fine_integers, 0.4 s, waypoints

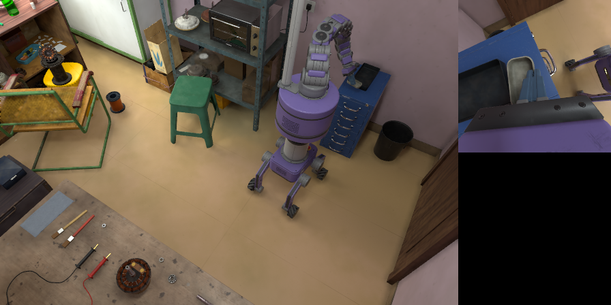R 550 -75 93, -8 -59 -80, -99 13 1, 2. Base. Camera -1368 -564 1653, 46 39 -80, 64 -77 -1
54968,-7504,9290,17230,-19487,5604,166,0,0,0

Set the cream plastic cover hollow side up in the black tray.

62469,-9130,8845,21676,-15651,7045,50,-1,7,2
